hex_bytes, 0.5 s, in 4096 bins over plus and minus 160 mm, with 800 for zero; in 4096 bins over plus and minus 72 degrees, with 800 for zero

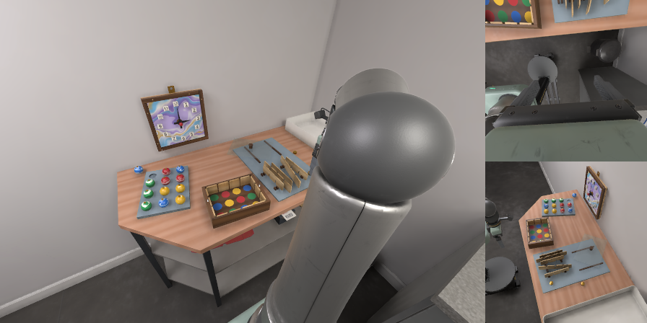R 272 391 468, 0 100 0, 88 0 47, 110. Camera 704, 0 62 78, 100 0 0

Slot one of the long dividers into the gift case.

94F82F8F6800800800000
